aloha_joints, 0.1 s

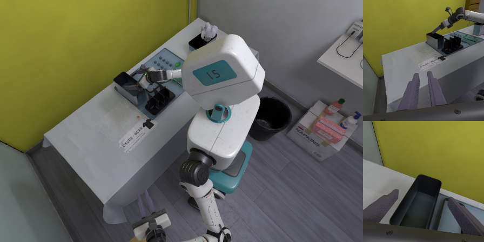R joints 51 30 -53 100 -164 71 50, 668 -148 927, 82 4 -57, 6 -100 0, 122. L joints -45 23 96 130 -52 97 -45, 206 399 1048, 73 -53 -44, -59 -81 0, 20. Torso joints 334. Base. Camera -19 447 1990, 24 -40 -88, -88 -48 -1
[-0.778, 0.404, 1.667, 2.264, -0.912, 1.696, -0.786, 0.16, 0.882, 0.520, -0.918, 1.744, -2.863, 1.244, 0.880, 0.95, 0.334, 0.000, 0.000, 0.000]

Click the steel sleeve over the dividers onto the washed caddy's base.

[-0.778, 0.404, 1.666, 2.262, -0.912, 1.697, -0.787, 0.16, 1.094, 0.488, -1.211, 1.617, -2.857, 1.279, 1.187, 0.95, 0.334, 0.000, 0.000, 0.000]
